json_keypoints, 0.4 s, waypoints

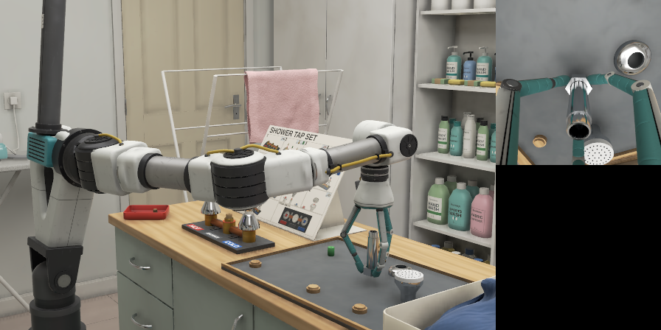R 515 -577 921, 0 0 -100, 60 -80 0, 29, tips 0 -21 199, 19 11 199, -17 10 199. Base. Camera -575 -1607 1430, 58 79 -18, 81 -59 -1
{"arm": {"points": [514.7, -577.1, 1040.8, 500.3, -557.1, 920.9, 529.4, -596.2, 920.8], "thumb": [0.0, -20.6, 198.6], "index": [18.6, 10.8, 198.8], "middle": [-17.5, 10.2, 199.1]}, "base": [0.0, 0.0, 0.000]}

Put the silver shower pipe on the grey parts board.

{"arm": {"points": [514.4, -576.5, 1024.4, 504.4, -562.4, 904.4, 524.8, -589.8, 904.3], "thumb": [0.0, 0.5, 191.3], "index": [-10.0, -6.5, 185.9], "middle": [11.6, -7.7, 186.2]}, "base": [0.1, 0.0, 0.000]}
